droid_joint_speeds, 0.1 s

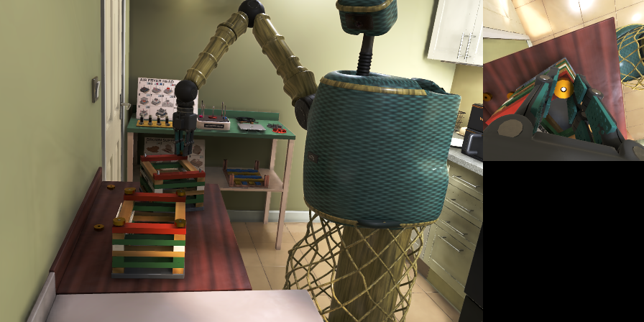R joints 163 44 -2 129 118 47 172, 531 -407 165, 0 0 -100, -66 75 0, 25. Torso joints 675. Base. Camera 990 1165 626, -40 -87 -29, -92 39 9

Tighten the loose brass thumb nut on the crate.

[-0.01, -0.01, 0.01, 0.00, 0.00, 0.00, 0.01, 1.00, 0.001, 0.000, 0.000, 0.00]
